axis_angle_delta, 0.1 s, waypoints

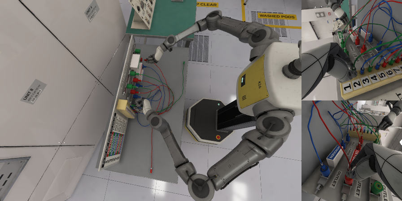R 744 -258 934, 87 0 -50, 0 100 1, 1, tips 16 38 135, 17 62 136, 7 49 68, -11 47 59. L 744 161 1035, 86 1 -51, -1 100 -1, 1, tips 17 -38 134, 17 -63 135, 7 -48 67, -11 -46 60. Base. Camera 546 369 1877, 12 -29 -95, -98 -16 -7

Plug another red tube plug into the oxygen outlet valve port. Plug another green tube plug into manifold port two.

right position: 0.6 -0.1 0.0; gripper: 0.0; thumb: 0.1 1.3 -0.4; index: 0.2 -1.4 -0.5; ring: 0.0 0.0 0.0
left position: 0.7 -0.3 0.2; gripper: 0.0; thumb: 0.0 -0.8 -0.2; index: 0.1 0.8 -0.2; middle: 0.0 0.0 0.1; ring: 0.0 0.0 0.0
base: 0.0 0.0 0.0
